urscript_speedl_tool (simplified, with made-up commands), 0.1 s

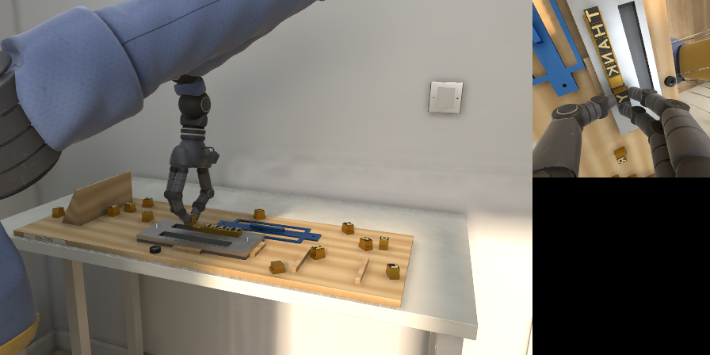R -186 377 1082, -6 98 -18, -67 -17 -72, 9, tips 0 -18 176, 15 19 178, -15 6 177. Base. Camera 447, 0 26 97, 100 -1 0

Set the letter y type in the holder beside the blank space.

speedl(in_tool([-0.006, -0.013, 0.023, -0.02, -0.03, 0.16]), a=5)
rq_move(255)
set_thumb([0.000, 0.000, 0.000])
set_index([0.000, 0.000, 0.000])
set_middle([0.000, 0.000, 0.000])
set_base([0.000, 0.000, 0.00])
